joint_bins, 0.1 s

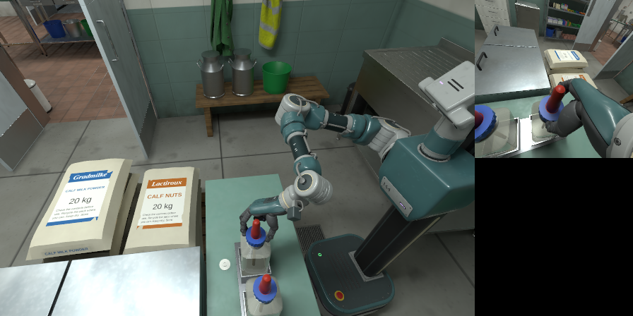R joints 106 21 -94 102 62 -91 128, 587 47 247, 26 31 -92, 77 -64 0, 49, tips 9 15 124, 25 78 125, 7 79 126, -10 43 56, -22 42 51. Torso joints 595. Camera 699 355 890, -14 -69 -71, -97 22 -2

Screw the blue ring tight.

128 129 128 129 127 129 126 89 121 118 132 128 133 130 128 135 130 128 128 128 128 128 128 128
